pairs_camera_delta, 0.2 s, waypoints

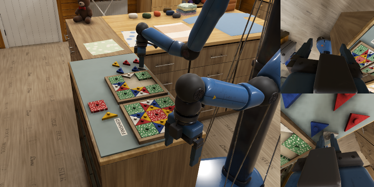R 8 -181 1571, -2 84 54, 5 -54 84, 23. L 124 174 769, -2 84 54, -62 -43 66, 94. Base. Camera 1610, 2 -84 -54

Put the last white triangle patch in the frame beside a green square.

R: position x=+0 y=+3 z=+2 rotation rx=-0.1 ry=-0.1 rz=-0.1 | L: position x=+0 y=+0 z=+0 | base forward=+0 left=+0 turn_left=+0.0
